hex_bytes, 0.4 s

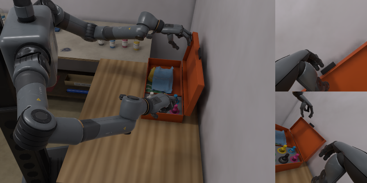R 139 803 772, 35 90 25, 75 -43 51, 62, tips 17 7 123, 27 86 125, 6 86 125, -13 40 67. L 253 712 1138, 55 83 -6, -83 55 9, 44, tips 17 -17 123, 26 -77 124, 6 -78 124, -13 -40 67. Base. Camera 1027, 3 67 74, 100 -4 0

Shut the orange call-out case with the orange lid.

80080080080080080059D80080080080080080080080080080080080080968495F7A180B7FD9C88007F98007FD80D8008008087FE8018047FC800800800
